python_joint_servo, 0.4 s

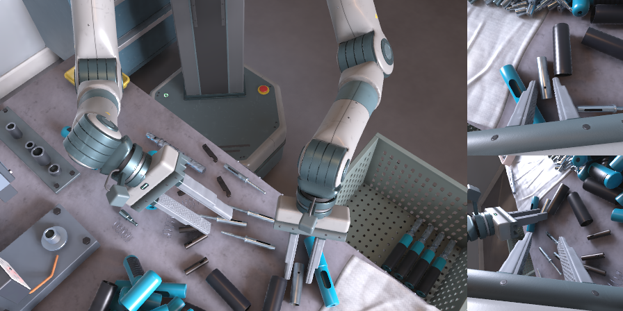R joints 43 2 -12 85 -130 91 27, 749 -1 135, 29 70 -65, 13 -70 -70, 50. L joints 52 16 -40 72 -146 79 16, 826 157 20, 45 -12 -89, -26 -97 0, 31. Torso joints 666. Camera 1060 23 864, -52 2 -85, 6 100 -1
right.servo_j([0.756, 0.041, -0.211, 1.478, -2.273, 1.583, 0.479])
right.gripper.move(0.050)
left.servo_j([0.903, 0.288, -0.703, 1.256, -2.547, 1.384, 0.279])
left.gripper.move(0.031)
torso.move(0.666)

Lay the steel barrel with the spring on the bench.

left.servo_j([0.905, 0.302, -0.698, 1.305, -2.539, 1.424, 0.296])
left.gripper.move(0.036)
